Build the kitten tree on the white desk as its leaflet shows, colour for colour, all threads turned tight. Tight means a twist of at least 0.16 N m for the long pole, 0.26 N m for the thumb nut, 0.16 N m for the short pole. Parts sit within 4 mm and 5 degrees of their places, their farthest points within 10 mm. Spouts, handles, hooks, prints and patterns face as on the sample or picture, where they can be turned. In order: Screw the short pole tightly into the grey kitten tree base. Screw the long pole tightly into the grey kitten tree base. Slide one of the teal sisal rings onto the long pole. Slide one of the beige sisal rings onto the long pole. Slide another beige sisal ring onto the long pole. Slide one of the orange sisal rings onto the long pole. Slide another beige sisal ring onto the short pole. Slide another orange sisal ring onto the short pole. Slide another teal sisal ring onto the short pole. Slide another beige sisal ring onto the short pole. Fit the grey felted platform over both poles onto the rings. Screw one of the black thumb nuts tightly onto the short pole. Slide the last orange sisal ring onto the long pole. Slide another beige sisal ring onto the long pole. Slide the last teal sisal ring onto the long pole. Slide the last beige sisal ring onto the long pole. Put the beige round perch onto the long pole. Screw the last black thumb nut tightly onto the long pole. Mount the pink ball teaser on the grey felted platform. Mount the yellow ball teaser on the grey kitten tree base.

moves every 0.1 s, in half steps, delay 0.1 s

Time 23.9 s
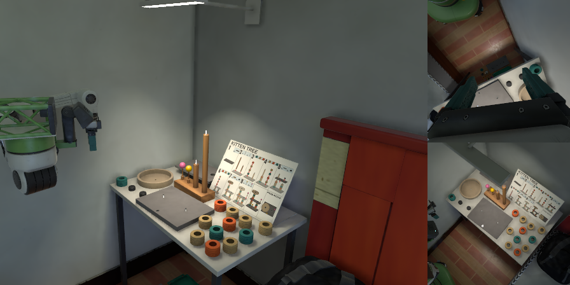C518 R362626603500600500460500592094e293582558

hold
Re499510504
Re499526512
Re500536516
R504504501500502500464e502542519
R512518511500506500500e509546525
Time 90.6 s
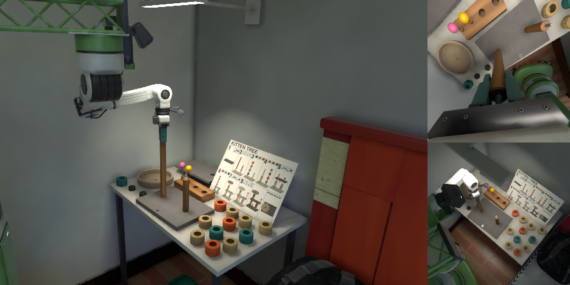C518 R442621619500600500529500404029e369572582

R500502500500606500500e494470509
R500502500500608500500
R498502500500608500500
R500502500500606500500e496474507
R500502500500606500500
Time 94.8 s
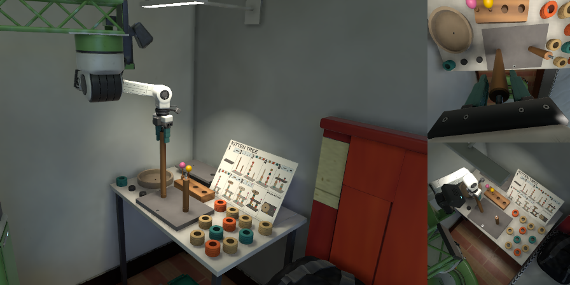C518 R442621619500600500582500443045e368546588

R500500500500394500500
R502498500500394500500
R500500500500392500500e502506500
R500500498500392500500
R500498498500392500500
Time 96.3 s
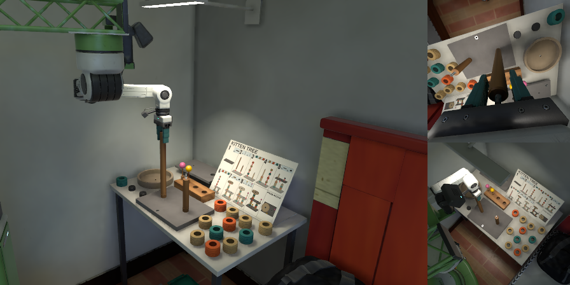C518 R442621619500600501432499574045e367555586

R500498500500394500500
R500498500500392500500e502512498
R500500498500392500500
R500500500500392500500
R500500500500392500500e503522495
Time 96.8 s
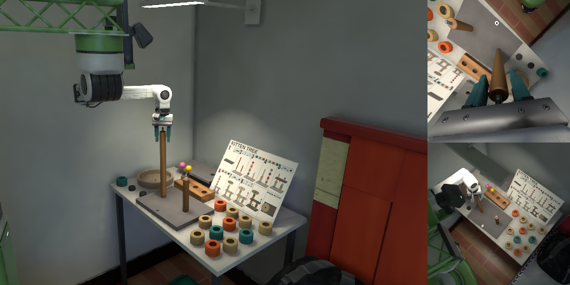C518 R442621619500600500401500486045e367559585

R500500500500392500500
R498500500500394500500e501520494
R500500500500394500500
R500498500500392500500e503520495
R502498498500392500500
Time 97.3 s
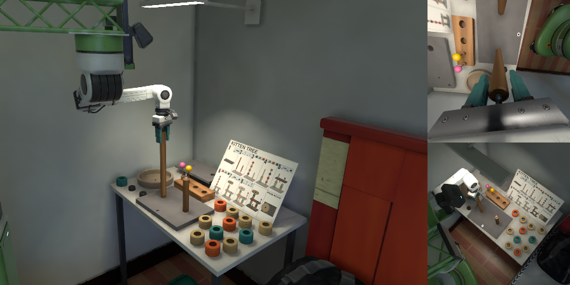C518 R442621619500600500456500410045e368565583

R500500498500392500500
R500500500500400500500e506524493
R500500500500436500500
hold
R500500500500496500500
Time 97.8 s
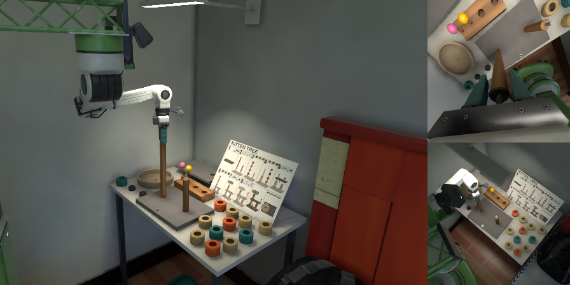C518 R442621619500600499532499405045e369571582

R498498500502500500477
hold
R500500500
hold
hold
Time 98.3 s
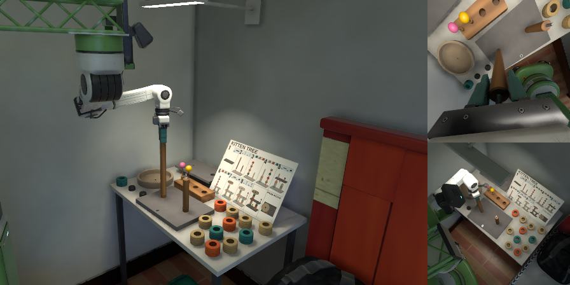C518 R442621619500600500532500405033e369571581

hold
hold
R500498500500500500492
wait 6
R500496500500544500500
R500498500500586500500e494476507
R500498500500606500500
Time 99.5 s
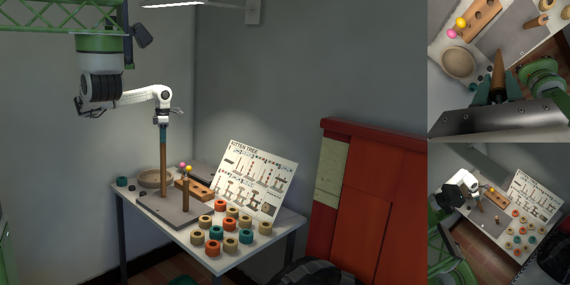C518 R442621619500600500512500401029e369571582

R500498500500606500500
R500498500500608500500e496470509
R500498500500608500500
R500498500500608500500
R500498500500608500500e500474508
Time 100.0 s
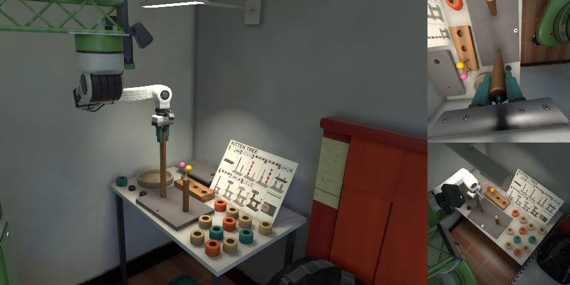C518 R442621619500600500425500434029e367564584

R500498500500608500500
R500498500500608500500
R500498502500606500500e499478506
R500498500500606500500
R500498500502608500500
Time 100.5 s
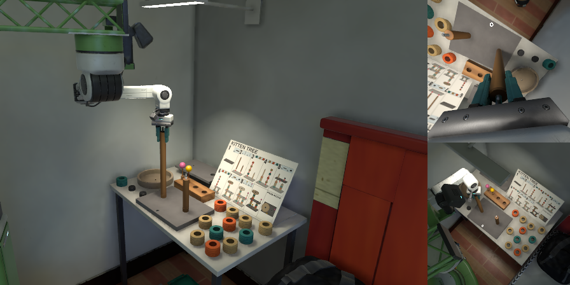C518 R442621619500600500403500525029e367558585

R500498500502608500500e499480504
R500498502500608500500
R500498502500608500500
R500498500502608500500e501482504
R500498500500608500500
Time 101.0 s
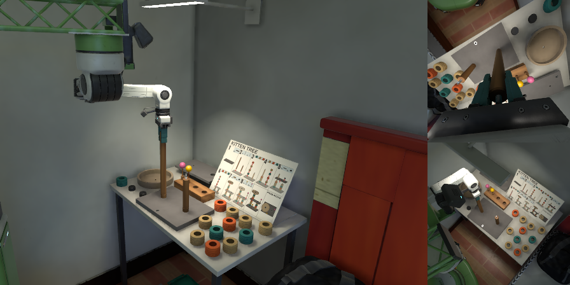C518 R442621619500600500467500594029e367554586

R500498500500608500500
R500498500500608500500e498486502
R500498500500608498500
R500498500500608498500e500484502
R500498500500608500500
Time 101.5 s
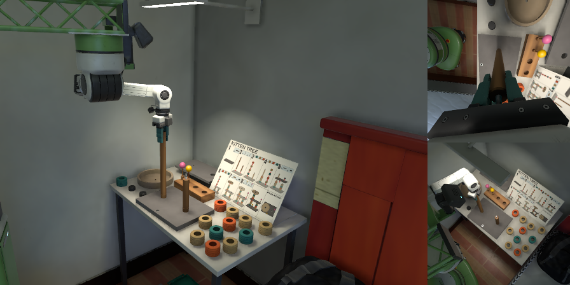C518 R442621619500600500559500580029e367551587

R500498500500608500500
R500498500500608498500e502488502
R500498500500606500500
R500498500500606500500
R500498500500608500500
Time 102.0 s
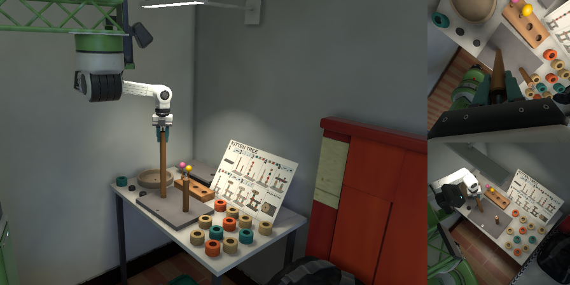C518 R442621619500600500599500487029e367547588

R500498500500608500500e502488502
R500498500500600500500
R500498500500564500500
R500498500500526500500
hold
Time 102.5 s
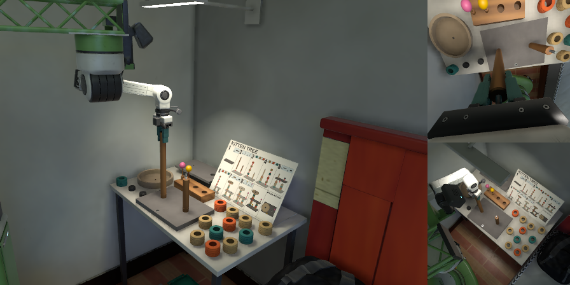C518 R442622619500600500569500427029e368546588

hold
R500498500500500500516
hold
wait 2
R498498500
hold
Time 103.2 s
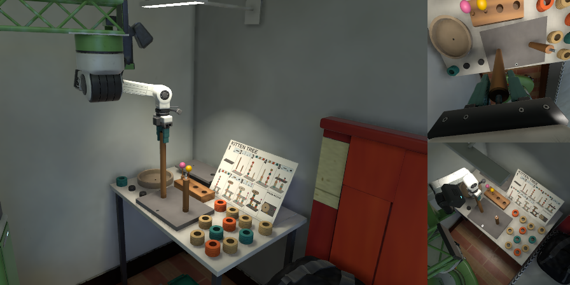C518 R442621619500600500568500427045e368546588

R500498500500492500500
R500500500500454500500
R500500500500414500500e502504500
R500500500500392500500
R500498498500388500500e497508497
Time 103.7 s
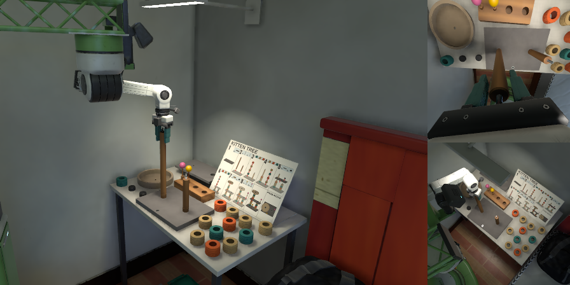C518 R442621619500600500592500461045e367547588

R500500498500386500500
R500500500500388500500e497508497
R500500500500388500500
R500498500500388500500e497508497
R500500500500386500500
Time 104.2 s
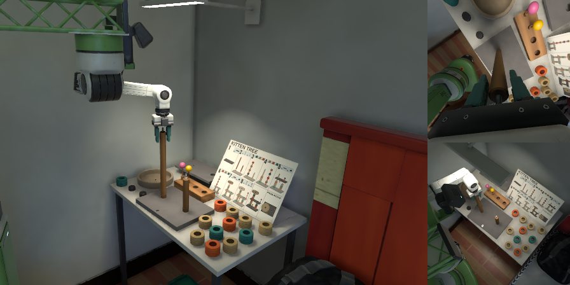C518 R442621619500600500581500558045e367550587

R500500500500386500500e498510498
R500500498500388500500
R500498498500388500500e500510498
R500500500500388500500
R500500500500388500500
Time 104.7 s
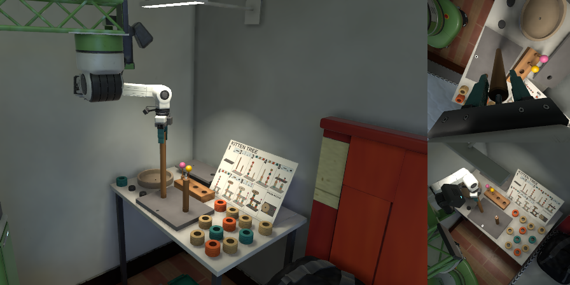C518 R442621619500600500503500600045e367552586

R500500500500386500500e500514498
R500498500500386500500
R500498500500388500500
R500500500500388500500e501516496
R498500500500388500500
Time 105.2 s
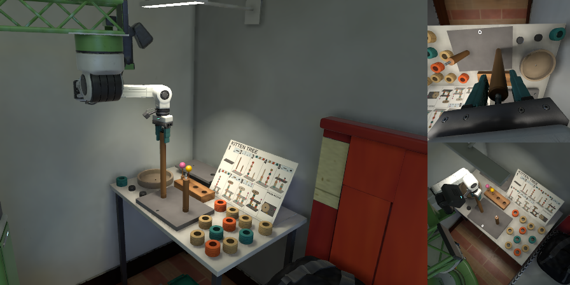C518 R442621619500600500416500555045e367557586

R498500500500388500500e501516496
R500500498500386500500
R500500500500394500500
R500500500500432500500e501512496
hold
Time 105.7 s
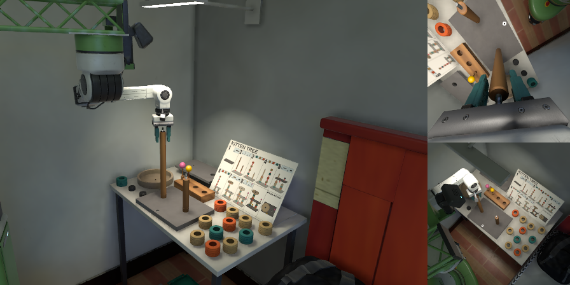C518 R442621619500600500412500453045e367562584

R500498500500496500500
R500500498500500500477
hold
hold
hold
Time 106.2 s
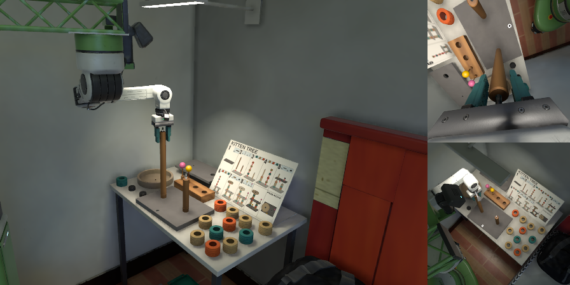C518 R442621619500600500414500448045e367562584

hold
hold
R500498500
hold
R500498500500500500491
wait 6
R500498500500544500500
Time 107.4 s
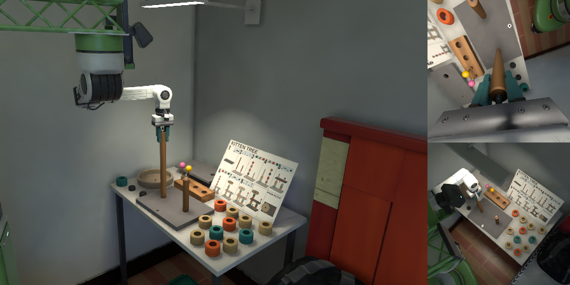C518 R442621619500600500414500448029e367562584

R500498500500586500500
R500498500500606500500e497476505
R500498500500606500500
R500498500500608500500
R500498500500608500500e501478506
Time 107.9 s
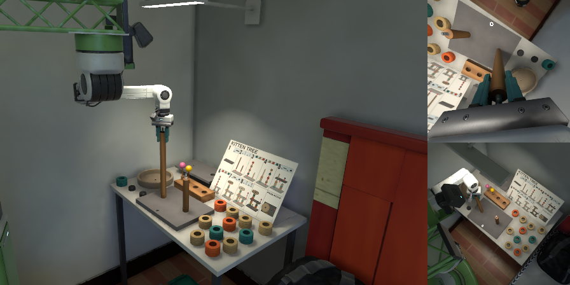C518 R442621619500600500406500533029e367558585

R500498500500608500500
R500498500500606500500
R500498500500606500500e501482504
R500498500500608500500
R500498500500608500500
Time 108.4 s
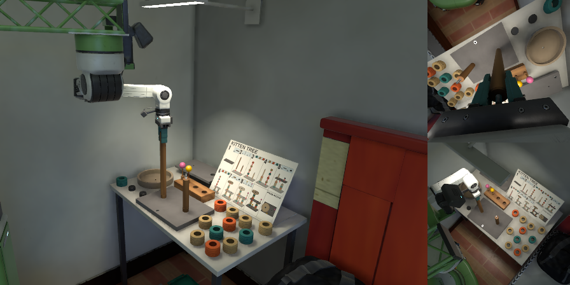C518 R442622619500600500465500594029e367554586

R500498500500606500500e503482505
R498498500500606500500
R498498500500608500500
R500498500500610500500
R500500500500612500500e505484505
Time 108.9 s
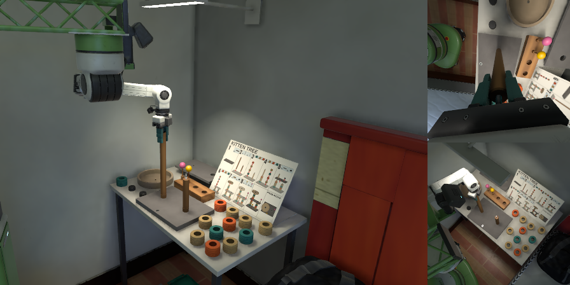C518 R442622619500600500556500583029e367550587

R502500498500612500500
R500500500500606500500
R500500500500570500500
R500500500500532500500
hold
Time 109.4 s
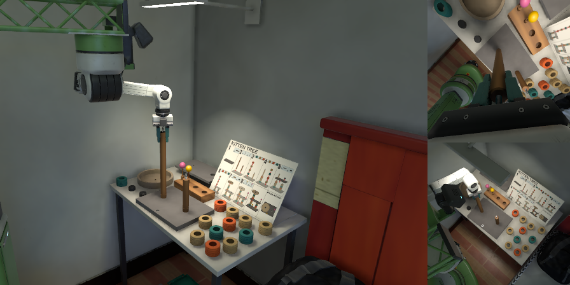C518 R442622619500600500598500521029e367548587

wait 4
R500502498
hold
hold
R500502498500506500529
hold
hold
R500502498500504500500
hold
hold
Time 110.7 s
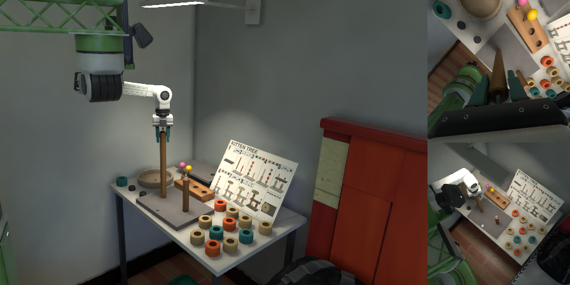C518 R442622619500600500598500519042e367548587

hold
hold
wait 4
R498498500
hold
hold
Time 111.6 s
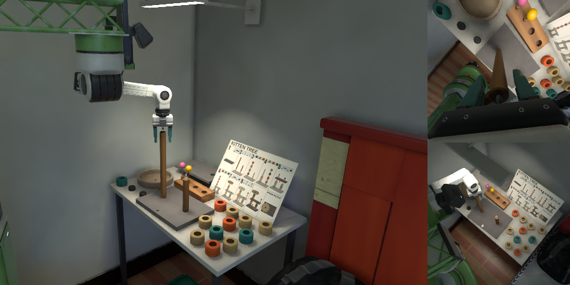C518 R442622619500600500598500519058e367548587

hold
R500480500
R500458500e498474502
R500432500e494458501
R500422498502502500500e496450501
R499444485506510501500
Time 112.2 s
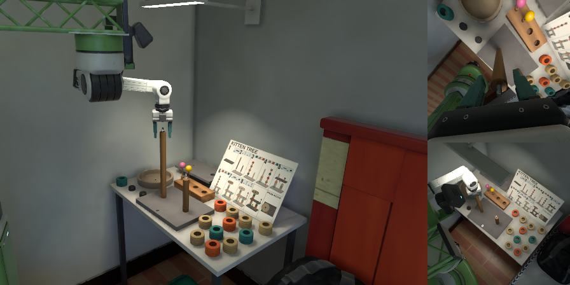C518 R442614619500600500598500519058e366543587

R499484469514518501500
R498526461518522502500
R499554459520524502500
R501566457520526500500
R501562459519524498524
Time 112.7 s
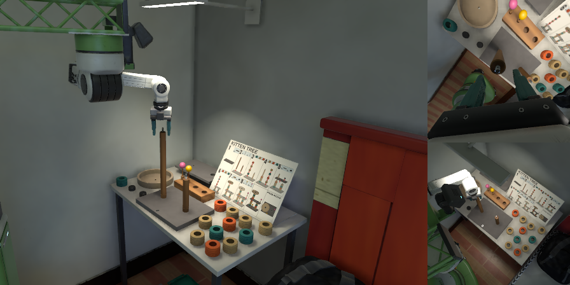C518 R442612611499599513600500503058e363540586

R499548469515520499500
R500532480510514500500
R500516490
hold
hold
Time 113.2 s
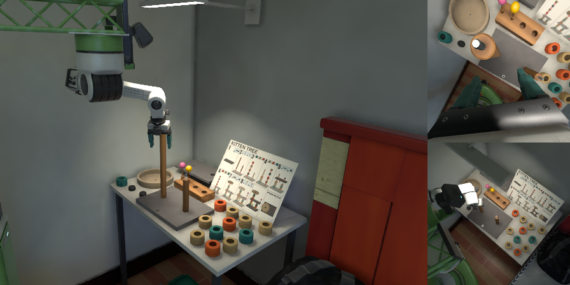C518 R442624604503597524599500488079e361545584

hold
hold
hold
R500500498 B498497500
B493488500
B487478500
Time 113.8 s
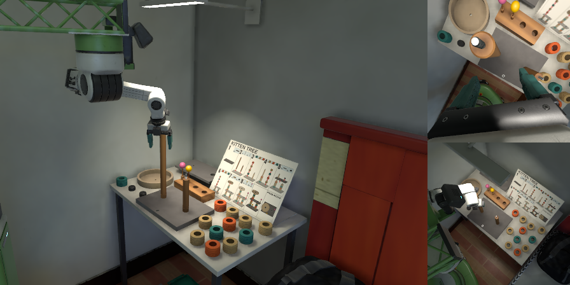C518 R442624602503597524599500488082e361546581

B483471500
B482471500
B485476500
B492486500
hold
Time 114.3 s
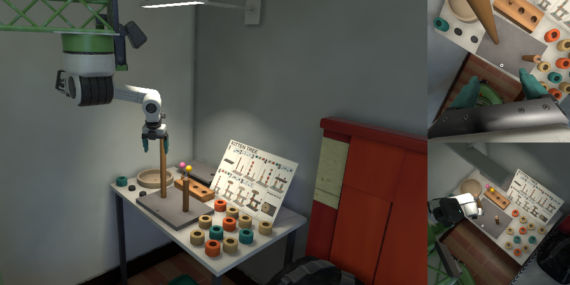C518 R440624587503597524599500488082e359546568

hold
hold
hold
hold
hold
R500504500
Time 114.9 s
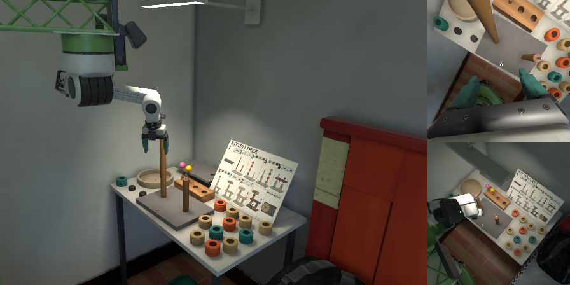C518 R440624587503597524599500488082e359546566

R500518500e500518500
R500534500e500536500
R500548498e500548500
R500550500e500548500
R500548500e500546500
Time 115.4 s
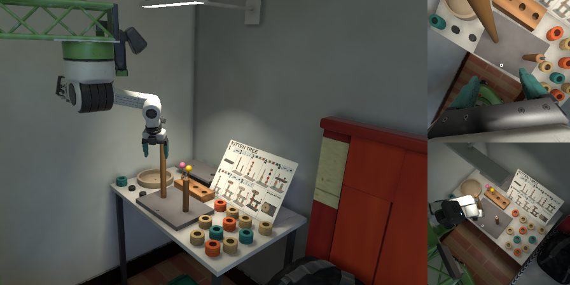C518 R440630587503597524599500488082e359552567

R500544500e500544500
R500538500e500540500
R500528500e500532502
R500514500e500520500
Re496508499
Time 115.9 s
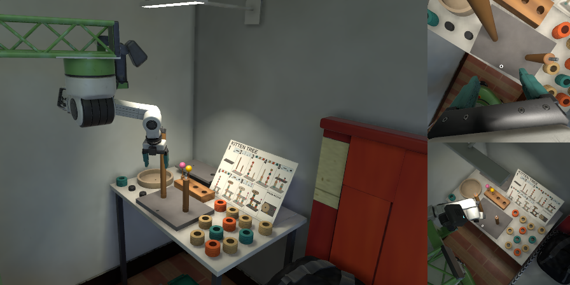C518 R440642587503597524599500488082e359563567

hold
hold
hold
R514514491504506499500
R533532481509512498500
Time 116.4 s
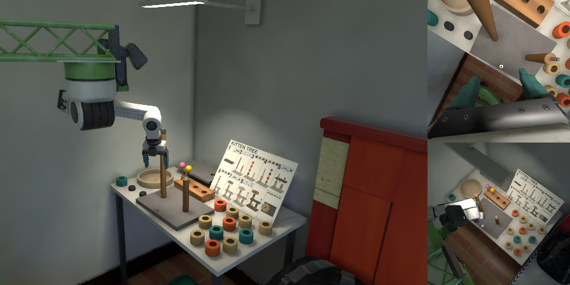C518 R440642587503597524599500488082e358564566

R556552471515520497500
R569566466519524496500
R576572462522526495500
R577570460520526492500
R579566458520526492500
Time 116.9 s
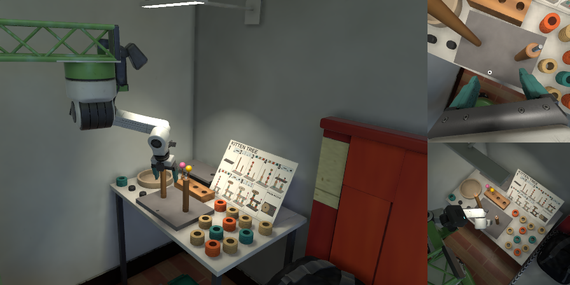C518 R454656580511593536596500471082e370575571

R579564456520528492500
R582562453521528490500
R583558449519528488500
R586552445519528488500e565566486
R586548443517528487500e564566479
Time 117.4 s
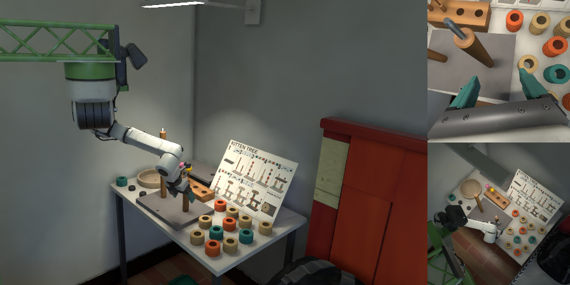C518 R476673568529584547585500448082e388592572

R587542439518528485500
R588538437518528485500
R586532435516526485500
R582526436514524485500
R567516447511520486500e543536475
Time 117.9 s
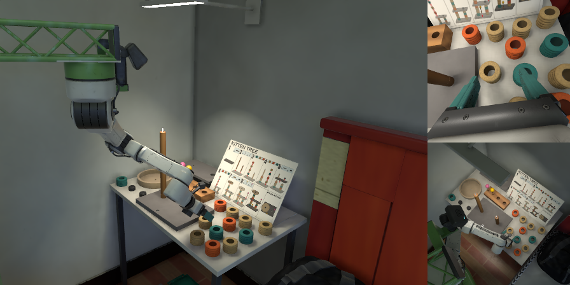C518 R499684552550571549570500428082e406607566

R547510461508516492500e527526481
R523504480e512512490
R508500493500502498500e505502497
hold
hold
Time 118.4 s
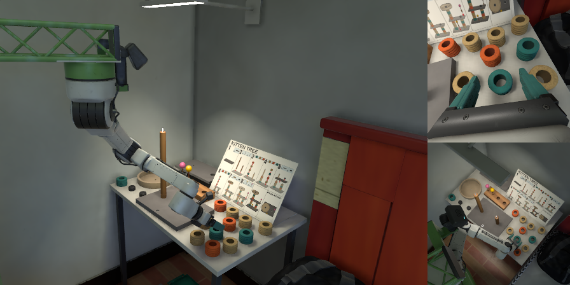C518 R510687544560565547561500421082e413612562

hold
R505514505
R510528510
R512538511
R512538509500500500470
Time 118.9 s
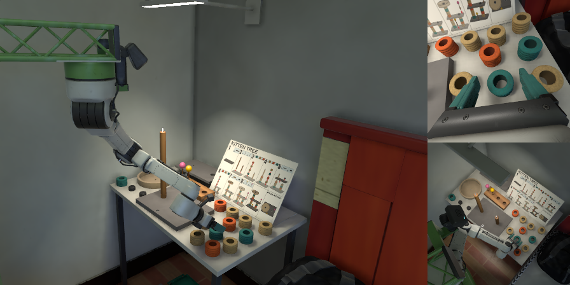C518 R511691545560564547562500421082e414613561

R512538509
R510530508
R505516505
R502506500
hold
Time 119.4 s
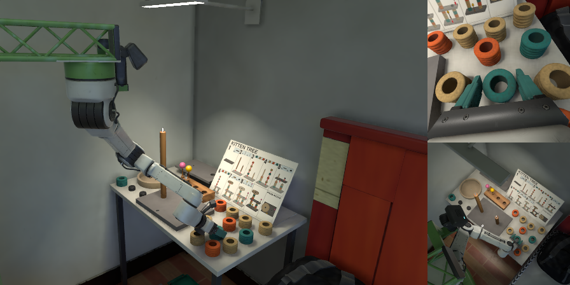C518 R514698547560564547562500421065e417616559

hold
hold
R498476500
R498450502
R497422516500498500500e481466529
